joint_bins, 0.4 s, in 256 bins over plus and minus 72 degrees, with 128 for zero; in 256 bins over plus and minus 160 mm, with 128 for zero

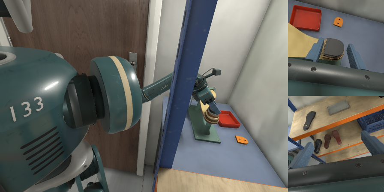R joints 93 111 -50 135 -41 58 -12, 300 -263 393, 61 66 -43, 72 -69 -5, 110. L joints -47 19 99 124 -119 85 2, 64 660 162, 42 57 -71, 80 -60 -1, 54. Torso joints 387. Base. Camera 347 116 496, -73 46 -50, 49 87 7

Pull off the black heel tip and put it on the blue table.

128 128 128 128 128 128 128 255 128 128 128 128 127 128 129 76 128 128 128 128
